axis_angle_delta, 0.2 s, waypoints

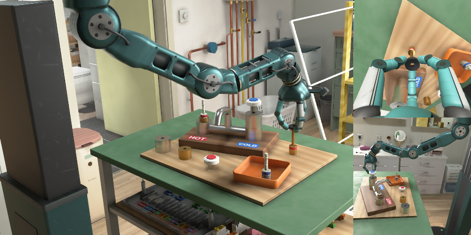R 676 -172 114, 0 1 -100, -100 5 0, 27, tips 0 -22 152, 19 11 152, -18 10 152. Base. Camera -512 -925 631, 63 70 -32, 73 -68 -6

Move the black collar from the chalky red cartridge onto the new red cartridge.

position: 0.1 0.1 -0.5; rotation: -0.36 -0.92 -0.14 0.1; gripper: 1.2; thumb: 0.0 0.9 -0.4; index: -1.3 -0.8 -0.6; middle: 1.2 -0.7 -0.6
base: 0.0 0.0 0.0
